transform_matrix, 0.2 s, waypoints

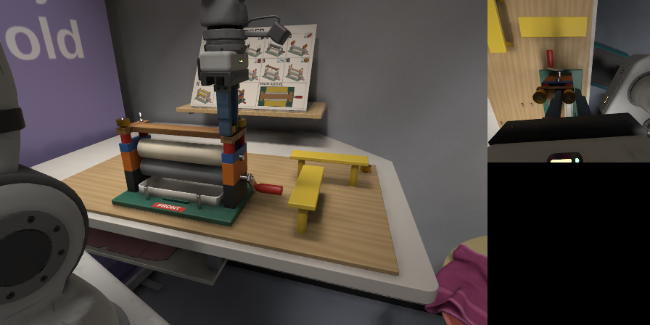R 397 35 182, -1 0 -100, -92 -39 1, 25. Camera 41 -282 299, 73 58 -36, 62 -79 -2
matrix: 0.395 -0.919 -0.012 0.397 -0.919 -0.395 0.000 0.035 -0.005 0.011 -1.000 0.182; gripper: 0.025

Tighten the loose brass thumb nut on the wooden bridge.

matrix: -0.135 -0.991 -0.017 0.397 -0.991 0.135 0.001 0.035 0.001 0.017 -1.000 0.182; gripper: 0.016
